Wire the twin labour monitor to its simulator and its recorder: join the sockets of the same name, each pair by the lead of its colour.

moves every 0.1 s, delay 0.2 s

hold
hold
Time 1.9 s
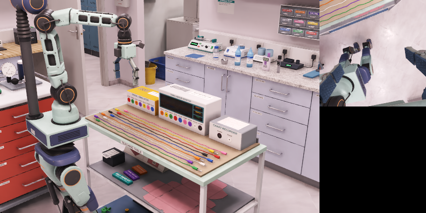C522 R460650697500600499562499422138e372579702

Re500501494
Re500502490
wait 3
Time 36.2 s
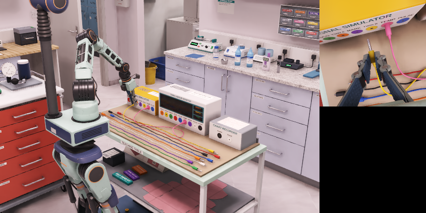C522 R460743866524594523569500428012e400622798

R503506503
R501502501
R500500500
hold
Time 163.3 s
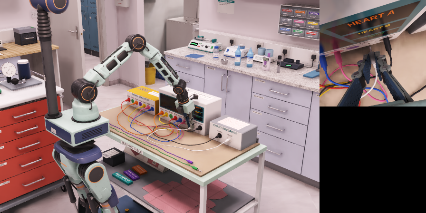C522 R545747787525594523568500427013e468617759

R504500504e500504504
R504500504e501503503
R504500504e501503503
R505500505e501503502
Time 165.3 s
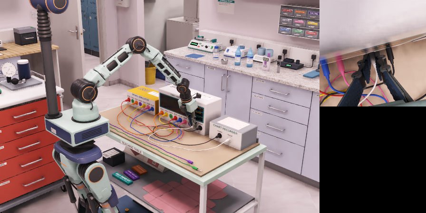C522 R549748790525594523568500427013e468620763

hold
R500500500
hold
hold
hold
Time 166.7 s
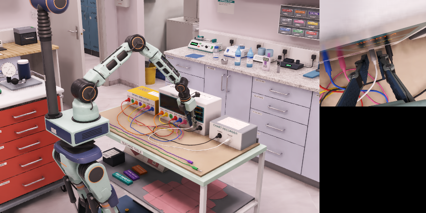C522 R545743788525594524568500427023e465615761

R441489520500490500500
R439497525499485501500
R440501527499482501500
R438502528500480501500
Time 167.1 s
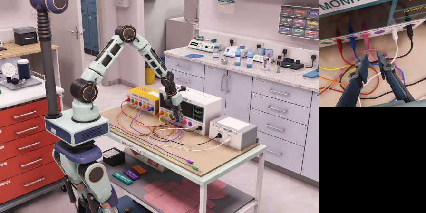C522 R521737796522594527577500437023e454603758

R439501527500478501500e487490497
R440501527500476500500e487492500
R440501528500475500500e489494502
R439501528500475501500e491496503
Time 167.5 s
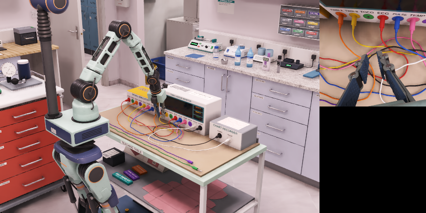C522 R494738808513594532594499465023e447598757

R439501528500474501500
R439502528500474501500
R440501527500474501500
R439501527500475501500
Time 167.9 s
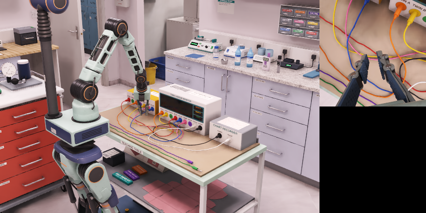C522 R468738820500594534600499503023e443597759

R439501527500476500500
R439501527500476500500
R439501528500477501500e479505522
R440501527500479501500
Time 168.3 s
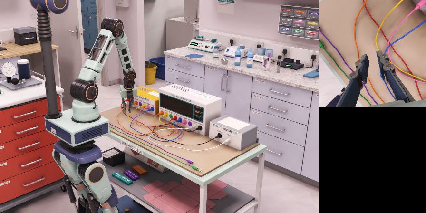C522 R442739832487594531592499539023e436598766

R439501527500481500500
R440503527501484500500
R441508527500489501500
R447514524500494501500
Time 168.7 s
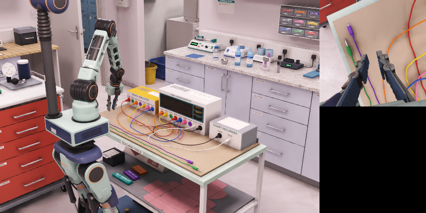C522 R416740844479594526577500564023e425601776

R458521519
R472525512501499500500
R486522507501500500500
R494515504
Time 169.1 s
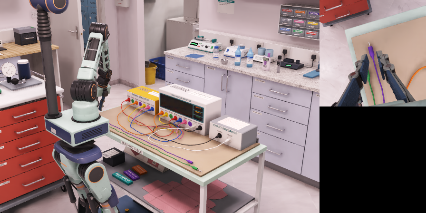C522 R397748853477594524573500568023e416608787

hold
R500501500
hold
hold
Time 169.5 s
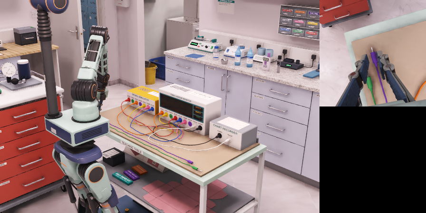C522 R395752854477594525573500568023e417611789

R501506500
R502511500
R502513500
R501511500
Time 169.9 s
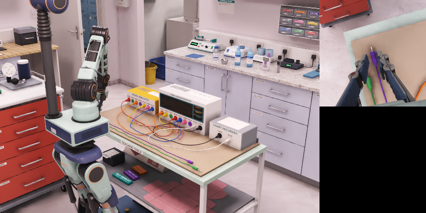C522 R396754853477594525573500568023e418613790

R500507500
hold
R500502501500499500478
hold
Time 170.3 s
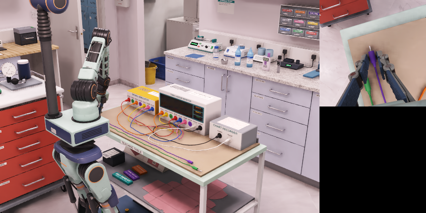C522 R396757853477594525573500568023e419615791

R499502500
R499502500
hold
hold
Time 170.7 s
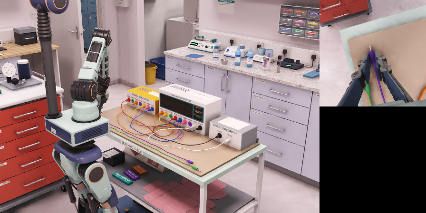C522 R396757854477594525573500569013e419615792

hold
hold
R499491500
R501480500500502500500e490485490
R508465503500510500500e483475482
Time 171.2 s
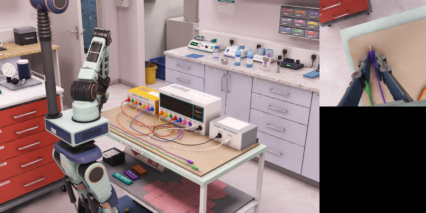C522 R396756854477594525573500569013e419614791

R517458506499518501500e479471477
R528465510499525501500
R535479513500529500500
R538490514500531500500
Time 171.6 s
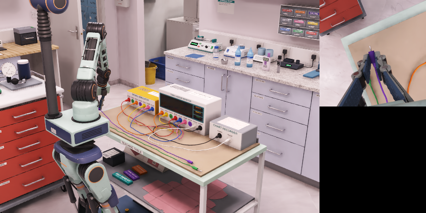C522 R403741856483594530587501549013e411604783

R537495513500532500500
R536498513500532499500
R535500512499532499500
R535501512499532500500
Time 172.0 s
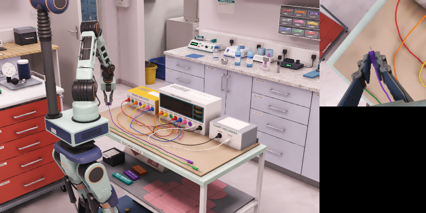C522 R419737862498594534600501504013e404604783

R536501513500532500500
R538501513500532499500e471524517
R540502514500531499500e473530520
R544506517500530499500
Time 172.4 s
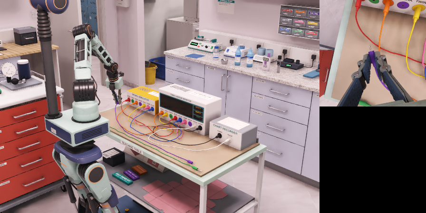C522 R435738867514594530591501458013e392612789

R546510519500528499500
R540516518501517500500
R530519516
R520518512
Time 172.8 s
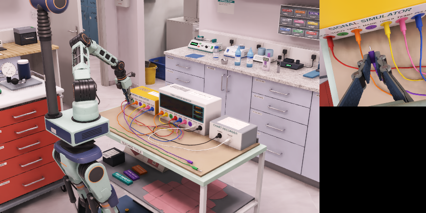C522 R454742874524594523569500427013e390628800

R510513508
R504507504
hold
hold
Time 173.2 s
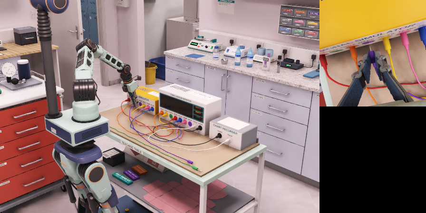C522 R459748878524594524569501427013e396634803

hold
R500500500
R501499501
R503499502499501499500
R504500503
R503500505500500500500
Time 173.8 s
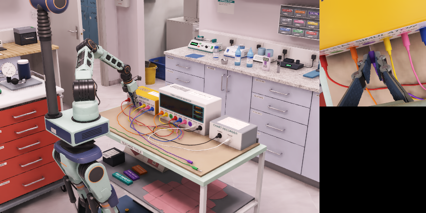C522 R460747879525594524568500427013e396635803

R504499504
R504500504
R505500504
R506500505
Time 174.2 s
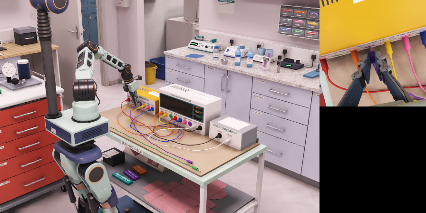C522 R461747880525594523568500427013e397636804

R506500505
R506500505
R508500506
R509499508
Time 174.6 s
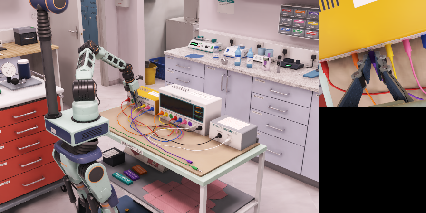C522 R462747881524594522568500427013e399638805

R509499508
R509499508
R511499510
R501502501500500500500
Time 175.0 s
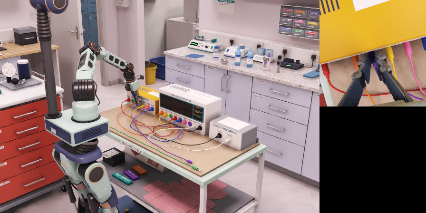C522 R463747882523595521568500427013e400639805

hold
hold
hold
hold
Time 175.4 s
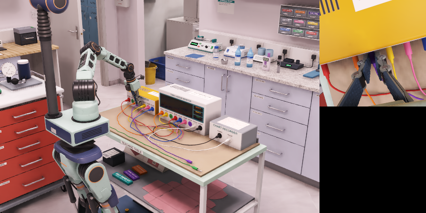C522 R463748882523595521568500427013e400639805

hold
R500501500
R499501499
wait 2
R499501499500500500510
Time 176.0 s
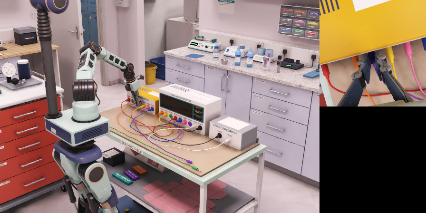C522 R463748882523595522568500427013e400638805

hold
hold
hold
R498494498
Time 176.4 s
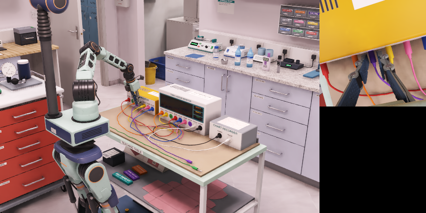C522 R463748882523595522568500427023e400638805

R494485493
R496478480
R504477461
R514482447499503500500
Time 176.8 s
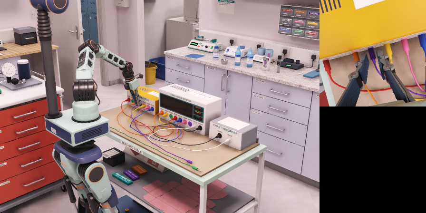C522 R461742878523595522568500427023e397632802

R520491441499508501500e503468481
R525498440499512501500e505476485
R528501439499515500500
R528501439500517500500
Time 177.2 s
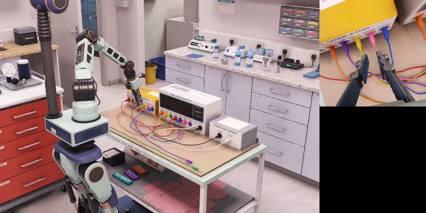C522 R469737853525595519560500420023e399617794

R527501439500518500500
R528501439499519500500
R528501440499520500500e508495495
R528502439499521500500e509497497
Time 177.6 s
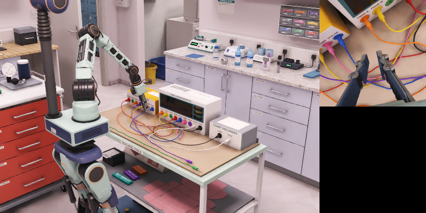C522 R481737827529595513538501407023e405609788

R528501440499522499500e512497497
R528501440499522499500e515498498
R527501439499522500500e517501499
R528501439499522500500
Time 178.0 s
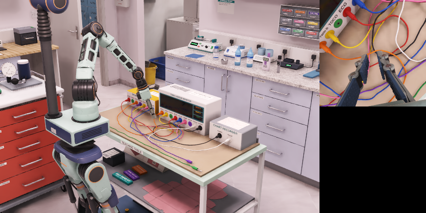C522 R493738801532595503507501400023e411607786

R528501440499522500500
R527501440499522500500
R527501439499522499500
R527501439499521499500e530509499
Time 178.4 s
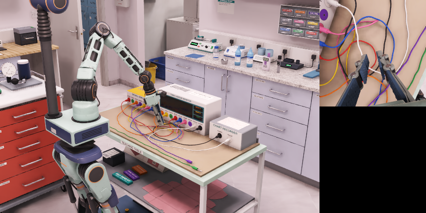C522 R504738774531595492474500404023e421608785

R528501440500520499500e533511498
R528501440500518500500
R528500439499517500500
R527500439499516499500
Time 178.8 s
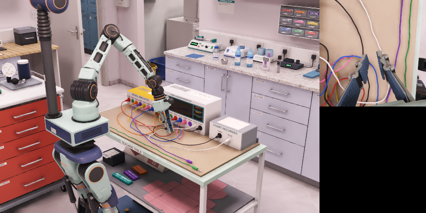C522 R516738748528594483446500416023e436612783

R527501440499515499500
R527503440500512499500e541514480
R527508442500506499500
R523515448
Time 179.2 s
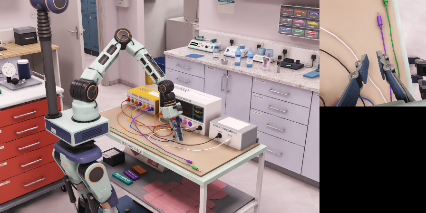C522 R527739721524594476429500429023e454617776

R517522461
R511524475
R507520488
R503513495
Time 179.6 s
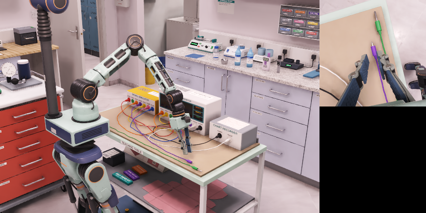C522 R535748703523594476428500431023e469622764

hold
R500501500500501500500
R500500501
hold
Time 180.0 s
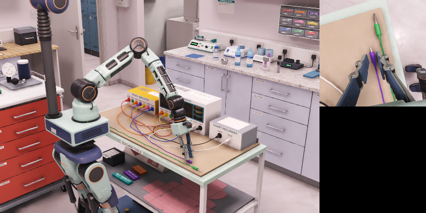C522 R536751702523594476428500431023e472624762

hold
R500505501499500499500
R499510501
R499513501
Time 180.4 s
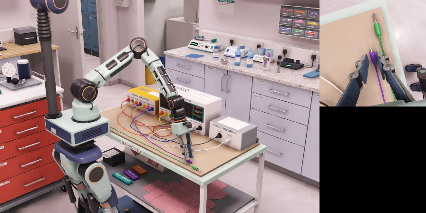C522 R536752702524594475428500431023e472625762

R500511501
R501506500
R500502500
R500501500500499500477
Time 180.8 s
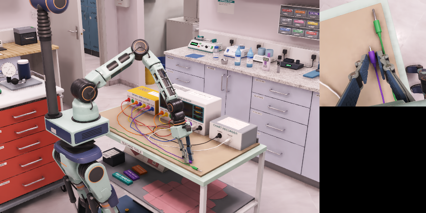C522 R535756702524594475428500431023e473627761

hold
hold
hold
hold
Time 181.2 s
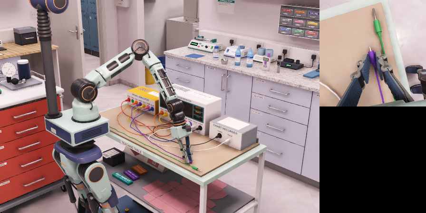C522 R535756702524594475428500430013e473626761

hold
hold
hold
R500489500
R500476502500499500500e488489509
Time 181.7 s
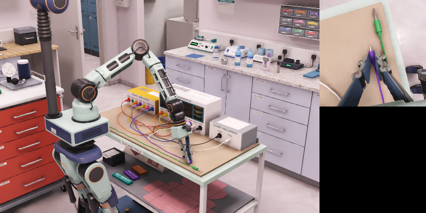C522 R535756702524594475428500430012e473627761

R499462515500493500500e477478512
R498457531500485500500e468468510
R497467546500477500500
R497482555500470500500
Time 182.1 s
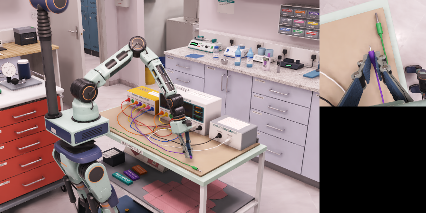C522 R536745707526594477434500425012e464617764

R498494557500467500500
R498498554500466500500
R498499552500466500500
R497499551501467500500
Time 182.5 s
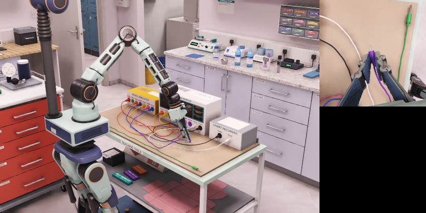C522 R534738730533594490472500404012e456605760

R497499552501467500500
R498499552501467499500
R497500555501466499500
R497500558500467500500
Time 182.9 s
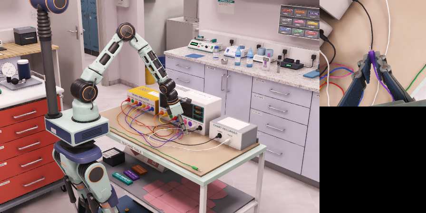C522 R533738752534594507521500402012e456601752

R499503562500471500500e505511514
R501508563501476500500e506516521
R505515554501486500500e509521522
R509520539
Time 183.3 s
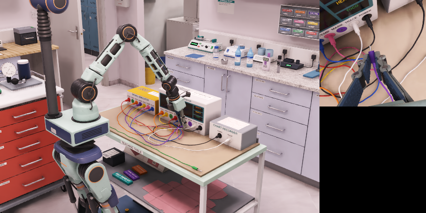C522 R533739778527594522563500422012e458606757

R509519523
R508515511
R505507504
hold
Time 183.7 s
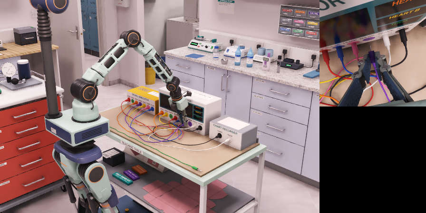C522 R536746793525594524569500428012e462614764

hold
R500500499
hold
R502500501499500500500
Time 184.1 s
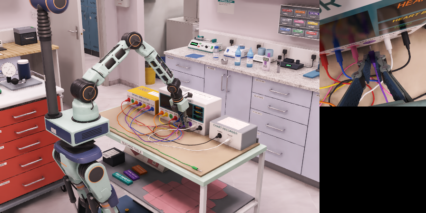C522 R537748793526594524569500427012e463615764

R504500502499500501500
R504500504499500501500
R504500504
R504500504
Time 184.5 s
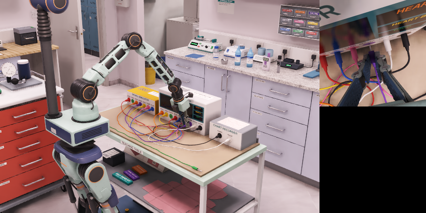C522 R538748794524594523569500427012e463616766

R504500504
R504500504
R505500504
R506500505
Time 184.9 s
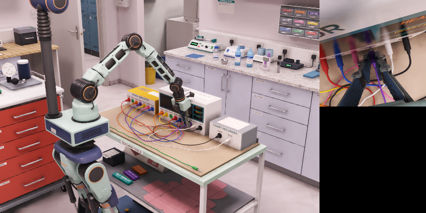C522 R540748795524594523569500427012e463618767

R506500505
R507500506
R508500507
R508499507
